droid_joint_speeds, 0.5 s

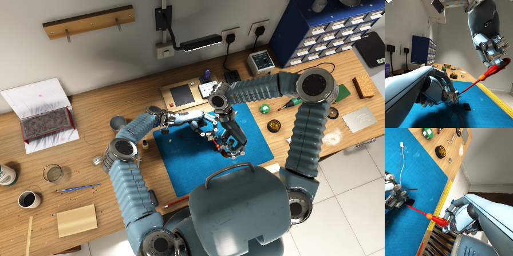R joints 120 60 -124 114 -43 79 -29, 325 -143 156, -32 65 -69, -53 -72 -44, 15, tips 16 72 126, 25 103 127, 7 103 127, -10 65 57, -22 62 51. L joints 81 25 -107 57 13 59 105, 444 -137 52, -72 -28 -63, -19 96 -20, 16, tips 14 -73 127, 27 -104 128, 8 -106 127, -9 -64 58, -22 -62 51. Torso joints 327. Camera 100 156 1187, 32 -19 -93, -34 -94 8

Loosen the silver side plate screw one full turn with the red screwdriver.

[0.00, 0.00, 0.00, 0.00, 0.00, 0.00, -0.01, 1.00, 0.000, 0.000, 0.000, 0.000, 0.000, 0.000, 0.000, 0.000, 0.000, 0.000, 0.000, 0.000, 0.000, 0.000, 0.000, 0.00, 0.00, 0.00, 0.00, 0.00, 0.00, 0.00, 0.99, 0.000, 0.000, 0.000, 0.000, 0.000, 0.000, 0.000, 0.000, 0.000, 0.000, 0.000, 0.000, 0.000, 0.000, 0.000, 0.000]
